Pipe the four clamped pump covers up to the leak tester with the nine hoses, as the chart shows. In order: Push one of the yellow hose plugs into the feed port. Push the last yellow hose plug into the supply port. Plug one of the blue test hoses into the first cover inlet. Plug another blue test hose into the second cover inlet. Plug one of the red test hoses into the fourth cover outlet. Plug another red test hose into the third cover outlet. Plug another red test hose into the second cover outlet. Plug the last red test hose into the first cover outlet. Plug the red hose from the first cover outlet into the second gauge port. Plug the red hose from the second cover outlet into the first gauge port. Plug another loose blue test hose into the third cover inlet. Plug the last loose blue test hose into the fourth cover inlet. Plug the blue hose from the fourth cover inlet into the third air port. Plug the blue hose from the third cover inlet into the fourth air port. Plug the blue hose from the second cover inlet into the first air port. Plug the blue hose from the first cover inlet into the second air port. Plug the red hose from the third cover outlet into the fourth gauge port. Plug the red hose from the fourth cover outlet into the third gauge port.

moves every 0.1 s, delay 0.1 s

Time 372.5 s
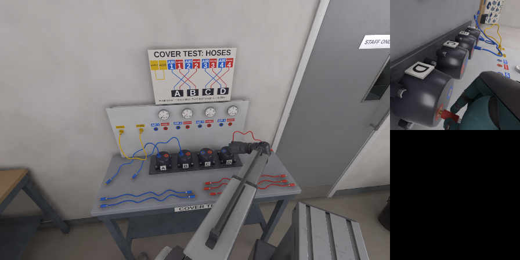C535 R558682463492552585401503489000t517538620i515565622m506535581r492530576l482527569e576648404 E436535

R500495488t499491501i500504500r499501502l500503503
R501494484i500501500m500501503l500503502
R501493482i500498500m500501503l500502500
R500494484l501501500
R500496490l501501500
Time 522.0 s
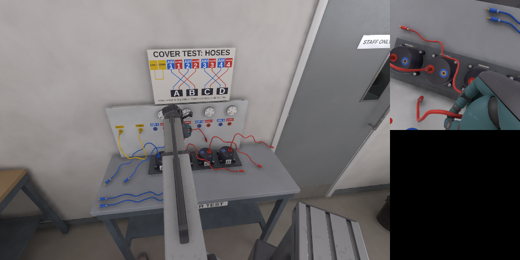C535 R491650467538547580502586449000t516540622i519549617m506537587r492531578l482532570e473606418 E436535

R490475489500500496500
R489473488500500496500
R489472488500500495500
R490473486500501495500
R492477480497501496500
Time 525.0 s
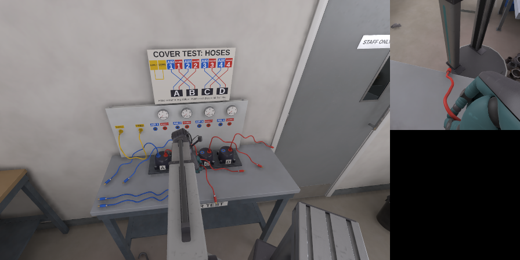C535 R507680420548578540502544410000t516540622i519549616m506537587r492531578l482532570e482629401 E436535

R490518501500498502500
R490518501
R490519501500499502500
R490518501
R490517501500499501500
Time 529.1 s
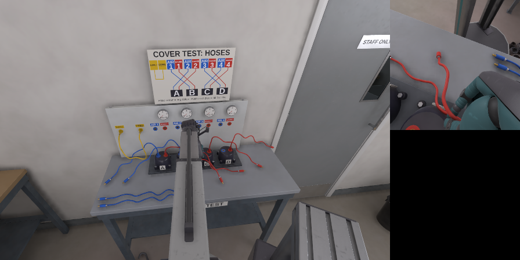C535 R510679447528578556503557418000t516540622i519549616m506537587r492531578l482532570e492624417 E436535

R496488509500500502500
R497493505
R498497502
hold
hold
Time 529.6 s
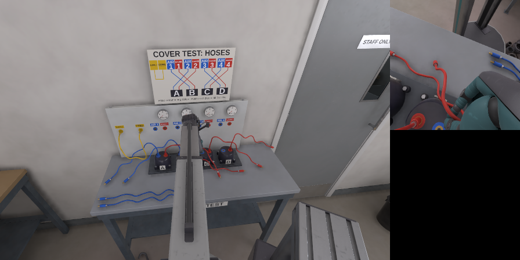C535 R509674451526579556502557418000t516540622i519549616m506537587r492531578l482532570e492620421 E436535

hold
R499500499t500492500i500506504
R499500498t499484500i496525507
R499499498500501500500t499482499i496526506
R498499498t500485499i496515503
R497497495500501500500t500497500i498501500
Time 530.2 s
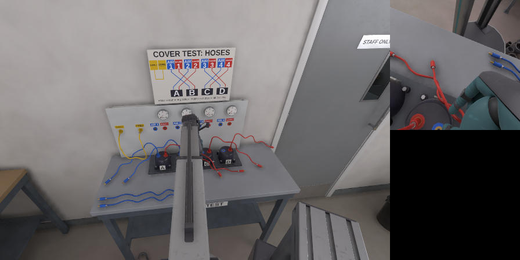C535 R509674450526579556501557418010t515528622i517568623m506536587r492531578l482532570e492619420 E436535

R496494491500502500500t500503501
R495487487500504500500t500505501i500497500
R494482485499506500500
R494479484499506500500t500502500
R493477483500506500500
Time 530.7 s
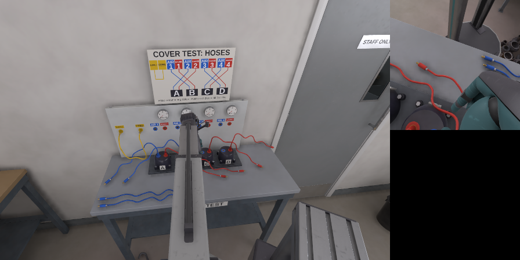C535 R507670446529579554498557418012t515526622i515568623m506536587r492531578l482532570e491615417 E436535

R492474481500507500500
R492473479500508500500
R493476482500507500500
R494482486500505500500
R496490493500503499500
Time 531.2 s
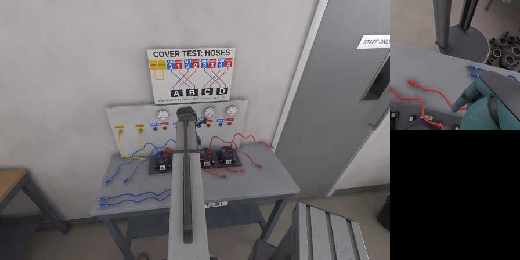C535 R504656435535579550486557419011t515527622i515568623m506536587r492531578l482532570e488604409 E436535

hold
hold
hold
R500498502504503503500t500501500i500499500
R501495504510507507500t500504499i500495499m500500499
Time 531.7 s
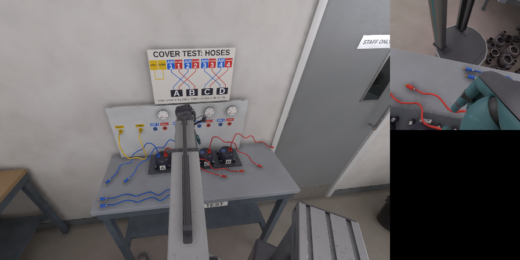C535 R503654433537579549485557420011t515527622i515568623m506536587r492531578l482532570e487602408 E436535

R502492507515511511500t501510497i502489498m500499497r500499497l501500498
R502490510519514514500t500501500i500499500m500500499r499500500l501500500
R503488512521517517500i500503501m500500501
R503487513522519519500i499506501
R503487513521520520500
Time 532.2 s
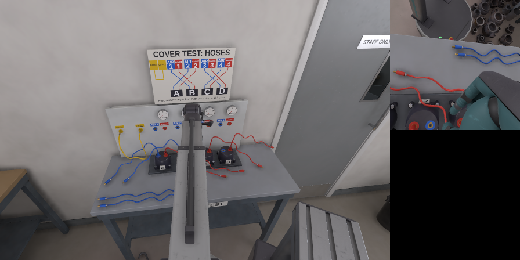C535 R505650437534572560460569440002t516532621i516562622m506536585r491531577l482532569e497598400 E436535

R503487513521521522500
R502487514519521523500
R502487514518521524500
R503486514517521525500
R503486513515520525500
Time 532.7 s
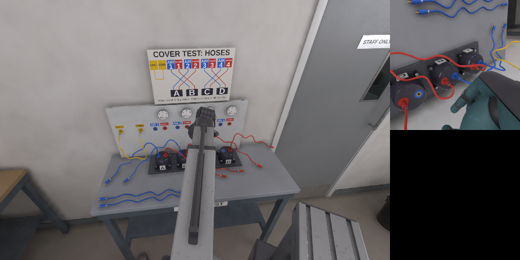C535 R507642446534561572417556492007t515529622i515566623m506536587r491531578l482532570e508599390 E436535

R504487513514520526500
R505489513513520527500
R509493511512521528500
R513496508511521528500
R516499506509520528500
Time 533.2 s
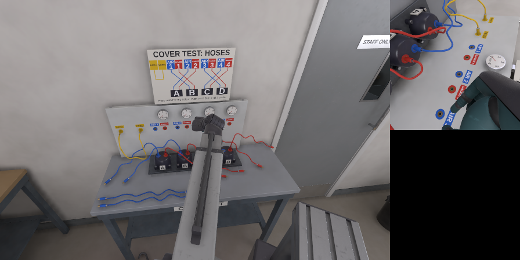C535 R509636452533559573406514531008t515529622i515566623m506536587r491531578l482532570e515605384 E436535

R517499505509520528500
R518500505508520528500
R517499506508519528500
R516501506508519529500
R515503506508519529500
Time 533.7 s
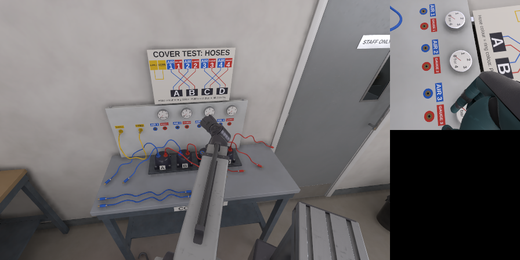C535 R519636456527565571435458563008t515529622i515566623m506536587r491531578l482532570e520614379 E436535

R513507505508519529500
R511510505507518526500
R506508503504512516500
R501503501502505506500
hold
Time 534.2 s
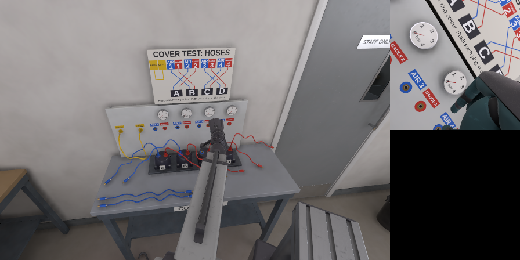C535 R526640458518567572483430569008t515529622i515566623m506536587r491531578l482532570e520624378 E436535

hold
hold
R499501502500502501500
R501506506502508504500
R504512509505515508500
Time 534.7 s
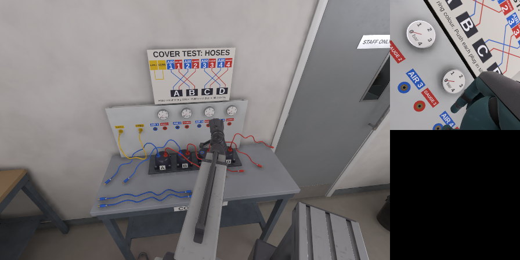C535 R526640458518566573485429569008t515529622i515566623m506536587r491531578l482532570e519624379 E436535

R506519509506520510500
R507522506506521511500
R506522502504519509500
R503516499503514506500
R501508498501507503500
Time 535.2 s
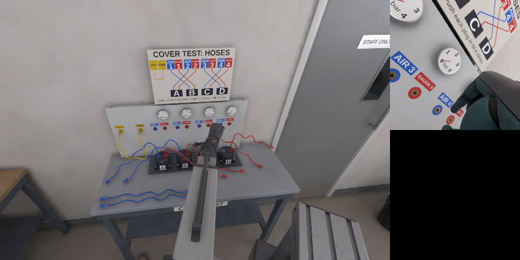C535 R530648462529564571516424562008t515529622i515566623m506536587r491531578l482532570e510635384 E436535

hold
hold
hold
hold
R500506497505508511500
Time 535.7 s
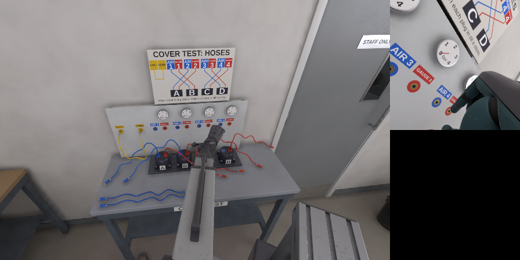C535 R531651461533564569525424559008t515529622i515566623m506536587r491531578l482532570e508636384 E436535

R502512494509516523500
R501514490511519528500
R501514486511520528500
R501514482511521527500
R500513479510521526500
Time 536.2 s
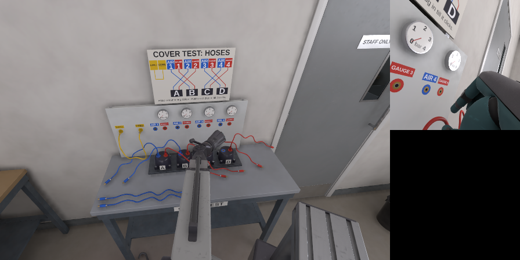C535 R532657456526565572569435533008t515529622i515566623m506536587r491531578l482532570e502640384 E436535

R498512477509521525500
R497512476508521524500
R497513473508521522500
R498513470507522521500
R499513469507523520500
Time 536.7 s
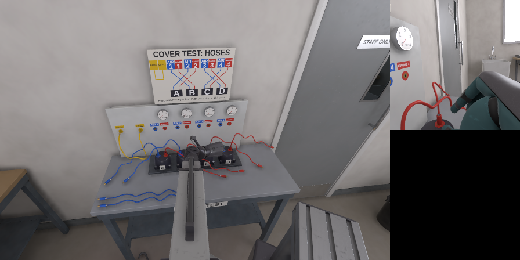C535 R532663445525563573594466497008t515529622i515566623m506536587r491531578l482532570e494639382 E436535

R499513471506523519500
R499514476505524519500
R499514481504525518500
R499516488503526517500
R498516494503527516500
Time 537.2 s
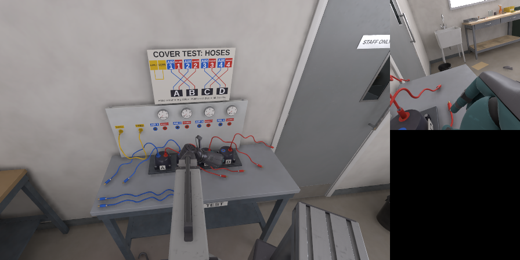C535 R532672430535566567587504451008t515529622i515566623m506536587r491531578l482532570e491637383 E436535

R499517498502528515500
R499517500500528515500
R499517502498528514500
R499517502497529513500
R499517503495529512500
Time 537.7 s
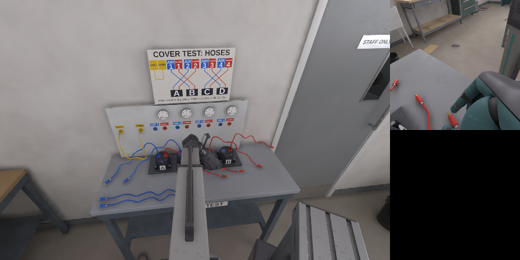C535 R533681429546575548549523416008t515529622i515566623m506536587r491531578l482532570e493636400 E436535

R500517503494528511500
R500516503492527509500
R500515503492525508500
R501512502493520506500
R501508501494513504500
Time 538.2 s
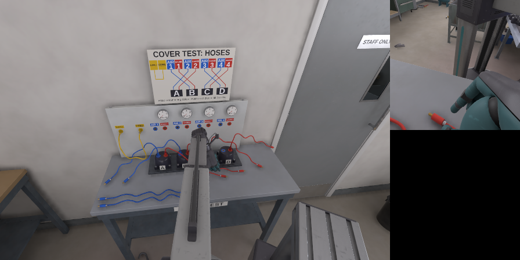C535 R533689429548586518505518402008t515529622i515566623m506536587r491531578l482532570e503640422 E436535

R500504501496507503500
hold
hold
hold
R501506499499499497500
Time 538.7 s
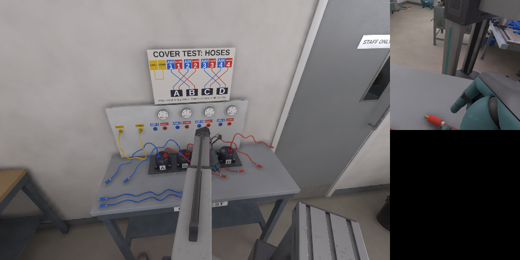C535 R533692429545589507491512401008t515529622i515566623m506536587r491531578l482532570e508642428 E436535

R504514498497499494500
R506519498495499492500
R506521498495499491500
R506520498496499493500
R505517498497500496500
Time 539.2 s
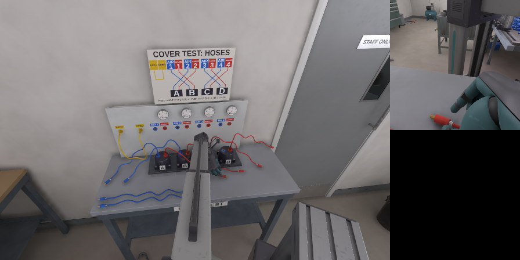C535 R537700427555583502494506400008t515529622i515566623m506536587r491531578l482532570e506652430 E436535

R504513499
R503511499
R501506499
hold
R499501500
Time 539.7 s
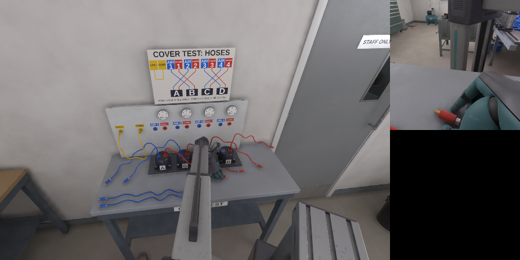C535 R539706427557582500494504400007t515529622i515566623m506536587r491531578l482532570e507659431 E436535

hold
Rt499502500i500498500
R499500500500500499500t499505500i500495499
R499500500500500498500
Rt499505500
R499500500t499505500i500501500
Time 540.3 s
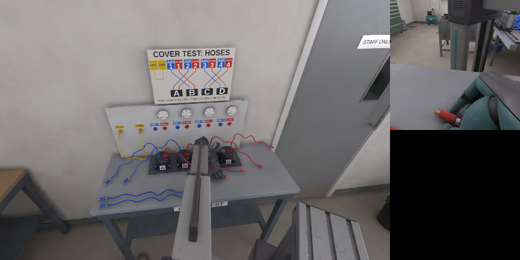C535 R539706427558581500494504400003t516532622i516562622m506536587r491531578l482532570e507660431 E436535

R499501500i500503501
Rt499504500
R499502500t499505500
Rt498505500i500498500
Rt498505499i500496499
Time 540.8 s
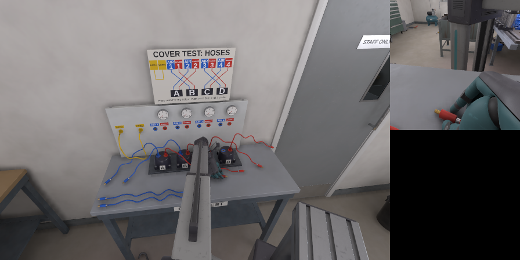C535 R539706427558581500494505400000t517535622i516564623m506536587r491531578l482532570e506660431 E436535

Rt498504499i500495499
Rt499508497i501493499m500500499
Rt500520491i503481495m500499496r501499496l501500498
Rt502531483i505470488m500498496l502499496
Rt502534480i506466485m500498496
